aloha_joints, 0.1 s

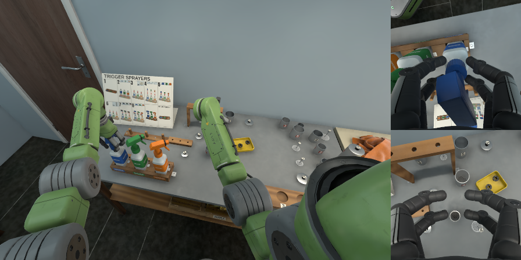R joints 5 -13 82 36 130 93 -79, 621 -338 201, 41 -40 -82, -70 -71 0, 25, tips 18 -21 131, 18 21 131, -18 21 131, -18 -21 131. L joints -6 58 7 32 41 -120 -88, 696 129 171, 0 0 -100, 70 71 0, 31, tips 19 24 146, 18 -23 146, -18 -24 146, -18 24 147. Torso joints 766. Base. Head -22 48. Camera 108 -30 811, 62 -25 -74, -37 -93 0
[-0.110, 1.007, 0.126, 0.559, 0.709, -2.086, -1.532, 0.25, 0.019, 0.024, 0.146, 0.018, -0.023, 0.146, -0.018, -0.024, 0.146, -0.018, 0.024, 0.147, 0.090, -0.220, 1.430, 0.628, 2.276, 1.620, -1.381, 0.20, 0.018, -0.021, 0.131, 0.018, 0.021, 0.131, -0.018, 0.021, 0.131, -0.018, -0.021, 0.131, 0.766, 0.000, 0.000, 0.000, -0.382, 0.835]

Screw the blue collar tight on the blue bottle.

[-0.111, 0.996, 0.170, 0.509, 0.697, -2.064, -1.157, 0.24, 0.019, 0.023, 0.146, 0.018, -0.023, 0.146, -0.018, -0.024, 0.146, -0.018, 0.023, 0.147, 0.090, -0.220, 1.431, 0.628, 2.276, 1.620, -1.381, 0.20, 0.018, -0.021, 0.131, 0.018, 0.021, 0.131, -0.018, 0.021, 0.131, -0.018, -0.021, 0.131, 0.766, 0.000, 0.000, 0.000, -0.381, 0.835]
